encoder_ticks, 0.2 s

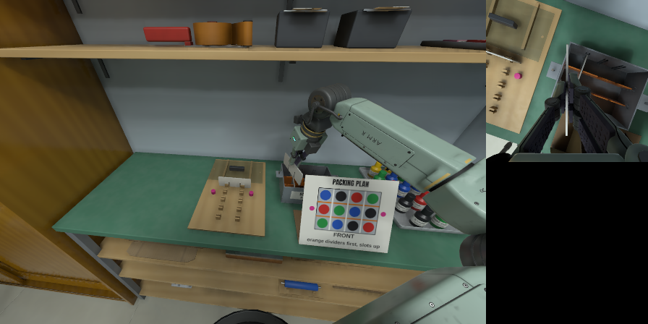R joints 73 107 -73 103 -74 82 15, 743 -118 173, 32 12 -94, 33 -94 -1, 2. Torso joints 602. Base. Camera 243 9 526, 80 9 -60, 11 -99 0
2881,3271,1216,3216,1209,2985,2218,2,602,0,0,2048

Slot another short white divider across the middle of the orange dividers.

2890,3285,1192,3186,1187,2979,2285,0,602,0,0,2048
